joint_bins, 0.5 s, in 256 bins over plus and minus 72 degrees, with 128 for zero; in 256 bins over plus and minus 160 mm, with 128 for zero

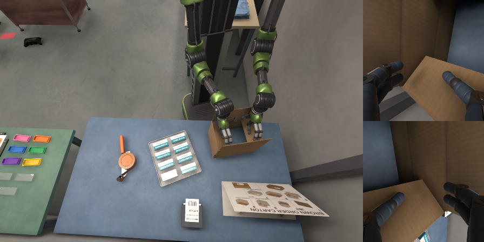R joints -9 7 86 3 -87 9, 613 -140 980, 71 5 -70, 70 -5 71, 66, tips 0 -41 146, 12 42 146, -12 42 146. L joints -21 13 78 3 -85 12, 624 25 981, 69 -16 -70, -70 6 -71, 66, tips 0 41 146, 12 -42 147, -12 -42 146. Torso joints 831. Base. Camera 856 -441 1910, -41 8 -91, 24 97 -3

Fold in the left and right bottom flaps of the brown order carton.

128 128 123 118 130 137 147 128 126 128 128 128 128 128 128 128 128 129 122 119 131 138 146 128 129 127 128 128 128 128 128 128 128 128 128 128
